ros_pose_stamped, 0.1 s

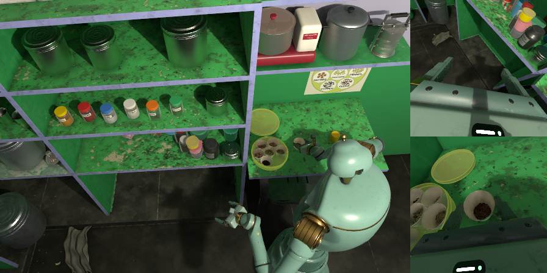R 361 -425 80, 72 -40 -56, -49 -87 -2, 70. L 435 273 173, 82 0 -57, 0 -100 0, 110. Base. Camera 29 773 1800, 40 -41 -82, -77 -64 -6
right_pose: {position: {x: 0.3612, y: -0.4248, z: 0.0801}, orientation: {x: 0.853, y: -0.230, z: 0.454, w: 0.113}}
right_gripper: {position: 0.0695}
left_pose: {position: {x: 0.4352, y: 0.2729, z: 0.1728}, orientation: {x: -0.887, y: 0.001, z: -0.461, w: 0.002}}
left_gripper: {position: 0.1100}
base: {forward: 0.0000, left: 0.0000, turn_left: 0.000}

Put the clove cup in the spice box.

right_pose: {position: {x: 0.3623, y: -0.4219, z: 0.1238}, orientation: {x: 0.854, y: -0.226, z: 0.455, w: 0.111}}
right_gripper: {position: 0.0637}
